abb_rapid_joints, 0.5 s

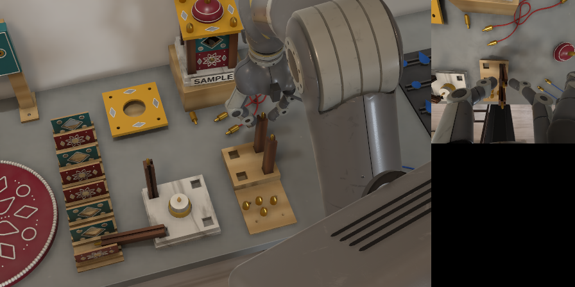R joints -8 20 -25 114 -6 55 67, 519 -122 962, -1 -4 -100, -23 -97 4, 23, tips 0 -24 176, 30 124 157, 0 22 178, -30 124 157. Torso joints 740. Base. Camera -81 334 1931, 50 -29 -82, -49 -87 1
MoveAbsJ [-8.0,20.4,-25.0,114.5,-6.0,55.2,67.1], vmax, fine, tool0;
g_MoveTo 23.1;
Set_thumb [0.0,-24.3,175.7];
Set_index [30.3,124.5,157.1];
Set_middle [0.0,22.1,177.9];
Set_ring [-30.3,124.5,157.0];
Set_torso [739.5];
Set_base [0.0,0.0,0.0];

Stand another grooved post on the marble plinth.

MoveAbsJ [-7.8,21.0,-24.8,114.9,-5.2,54.0,67.2], vmax, fine, tool0;
g_MoveTo 3.1;
Set_thumb [0.0,-13.7,172.7];
Set_index [30.3,121.5,160.1];
Set_middle [0.0,6.6,173.1];
Set_ring [-30.3,121.5,160.0];
Set_base [0.1,0.0,0.0];
